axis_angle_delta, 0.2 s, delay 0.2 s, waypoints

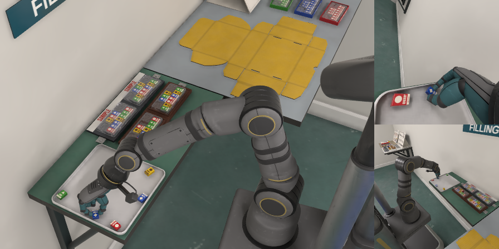R 489 153 818, -1 0 -100, 88 48 -1, 5, tips 13 27 104, 13 52 105, 5 37 59. Base. Camera 72 717 1829, 21 -66 -72, -95 -31 1

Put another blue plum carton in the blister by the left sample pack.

rotation: -0.26 -0.94 0.21 0.6; gripper: 0.0; thumb: 0.1 0.4 -0.2; index: 0.1 -0.4 -0.1; middle: 0.0 0.0 -0.2
base: 0.0 0.0 0.0
